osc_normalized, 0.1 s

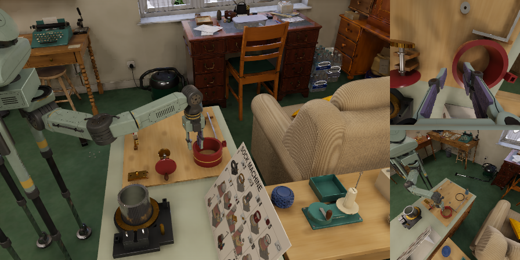R 851 -160 112, -1 0 -100, 98 21 0, 35. Base. Camera 720 -1187 942, 11 80 -59, 98 -17 -5

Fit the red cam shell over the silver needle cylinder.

[0.000, 0.000, -0.032, 0.000, 0.000, 0.000, 0.41, 0.000, 0.000, 0.000]
